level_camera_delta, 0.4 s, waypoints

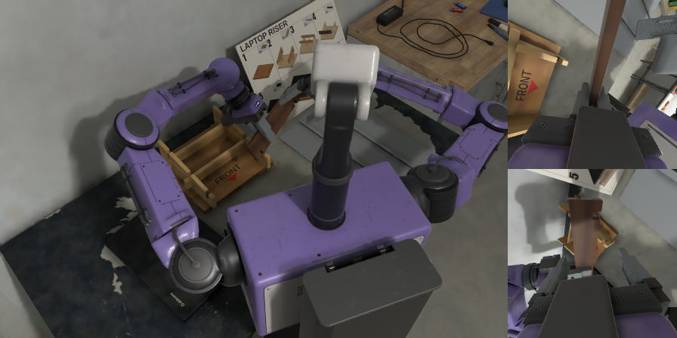R 81 896 937, -68 73 10, 72 69 -8, 94. L -5 935 875, 51 83 -24, 72 -56 -41, 16. Base. Camera 1113, -3 77 63, 100 4 0

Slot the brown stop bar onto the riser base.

R494502489518464489500 L430520461522520531484 B500500500
